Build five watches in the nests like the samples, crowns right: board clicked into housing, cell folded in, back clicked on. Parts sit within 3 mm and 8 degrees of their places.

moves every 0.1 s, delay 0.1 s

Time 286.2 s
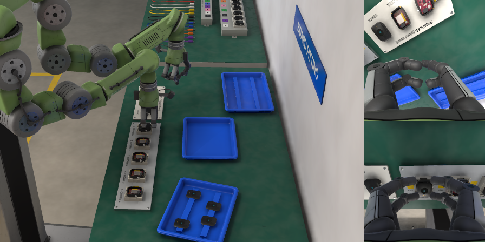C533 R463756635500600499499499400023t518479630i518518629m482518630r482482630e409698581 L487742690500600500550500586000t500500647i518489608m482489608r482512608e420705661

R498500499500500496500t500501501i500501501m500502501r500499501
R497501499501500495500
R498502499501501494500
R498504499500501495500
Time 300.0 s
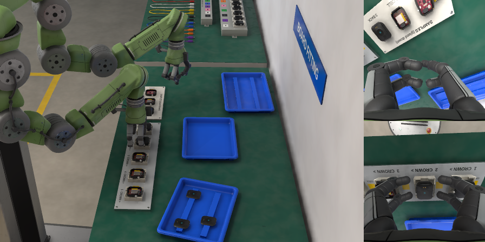C533 R454758614500600500503500600051t518467633i518533632m482533632r482467632e397718566 L487742690500600500550500586000t500500647i518489608m482489608r482512608e420705661

R499495499
hold
hold
hold
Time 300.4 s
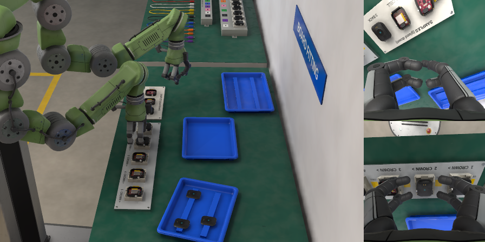C533 R454755614500600500503500600051t518467633i518533632m482533632r482467632e398717567 L487742690500600500550500586000t500500647i518489608m482489608r482512608e420705661

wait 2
Rt500506497i500494498m500494498r500506498
Rt500512497i500489498m500489498r500511498
Ri500489499m500489499r500511499
Rt500507500i500495500m500494500r500505500
Ri500495500m500495500r500505500
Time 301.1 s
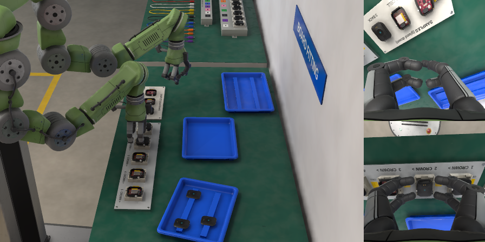C533 R454755614500600500503500600032t518477630i518525631m482525631r482475631e398717567 L487742690500600500550500586000t500500647i518489608m482489608r482512608e420705661

Ri500496500m500496500r500504500
hold
Rt500498500i500499500m500499500r500501500
Rt500501499i500496498m500496498r500504498
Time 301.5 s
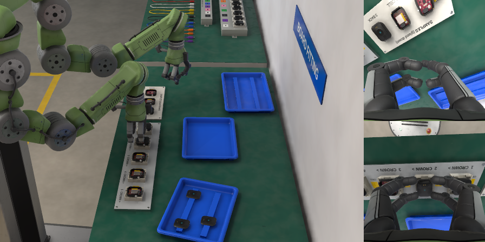C533 R454755614500600500503500600024t518479631i518520631m482519631r482480631e398717567 L487742690500600500550500586000t500500647i518489608m482489608r482512608e420705661

Rt500501500i500499500m500499500r500501500
R499500499500500501500t500501499i500498499m500498499r500502499
R499501499500500503500t500501501i500501501m500501501r500499501e503493501 Le501501500
R499502499500500504500t500501500
R499503499500500505500
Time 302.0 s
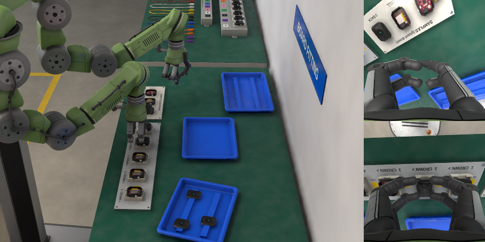C533 R454756614497600500503500600022t518480630i518518630m482518630r482482630e398715567 L487742690500600500550500586000t500500647i518489608m482489608r482512608e420705661

R498504499500500505500m500501500
R499506499
R499508499
R498509498
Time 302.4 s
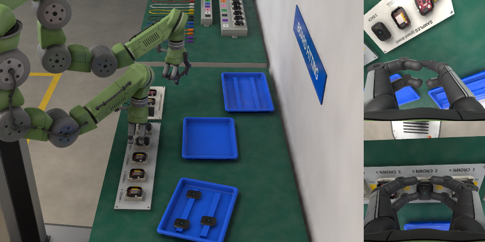C533 R454758614491600500503500600022t518481630i518519631m482519630r482482630e400714567 L487742690500600500550500586000t500500647i518489608m482489608r482512608e420705661

R498511498r500499501
R498513498
R498513498m500501503r500499503
Rm500501504
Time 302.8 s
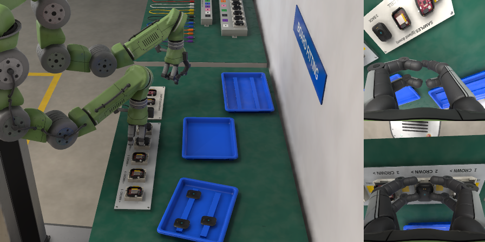C533 R453759614493600501503500600022t518481630i518519631m482518628r482481627e400716567 L486742690500600500550500586000t500500647i518489608m482489608r482512608e420705661

Rm500501505r500500505
Rm500502506r500500506
hold
R498508497t500494501i500507500m500510507r500492507
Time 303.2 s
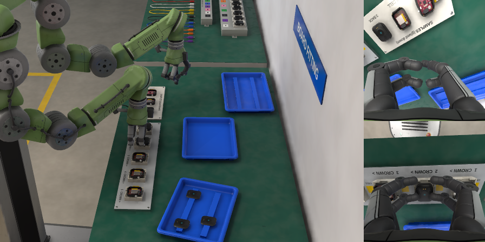C533 R454759614494600501503499600022t518481630i518519631m482518628r482481628e399716567 L486742690500600500550500586000t500500647i518489608m482489608r482512608e420705661

R498501497t500490501i500510500m500516506r500486506
R499493496i500509500m500518506r500483506
R500482494t500495499m500518504r500485503
R505478488m500509501r500498498
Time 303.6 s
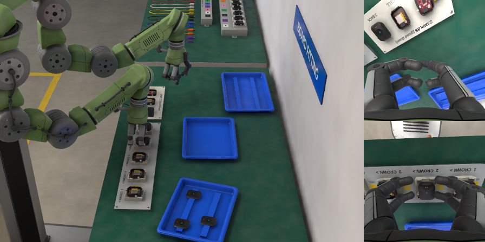C533 R454757613492600500503500600040t518472631i518527631m482531634r482468634e399715567 L487743690500600500550500586000t500500647i518489608m482489608r482512608e420705661

R510485478500501500500m500497498r500504497
R516493467500502499500m500493497r500505497
R523497459500502499500
R527499454500503499500
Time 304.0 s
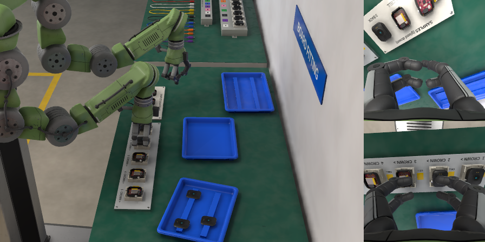C533 R460751602493600501505500600042t518471630i518529631m482531632r482470631e401711564 L487742690500600500550500586000t500500647i518489608m482489608r482512608e420705661

R528500451499503498500
R527500451499503498500
R527499451499503498500
R527499451499503498500
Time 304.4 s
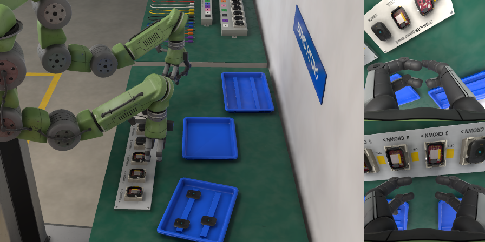C533 R473751581494600501509500600042t518471630i518529631m482530631r482471631e405710558 L487742690500600500550500586000t500500647i518489608m482489608r482512608e420705661

R527499451499503498500
R527499451499503498500
R527499451499503498500
R527499451499503498500
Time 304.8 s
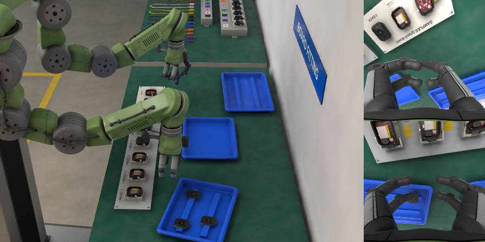C533 R486751560496600501514500599042t518471630i518529631m482530631r482471631e412708553 L487742690500600500550500586000t500500647i518489608m482489608r482512608e420705661

R527499452499503498500
R527499452499502498500
R527499453499502498500
R525499456500503498500
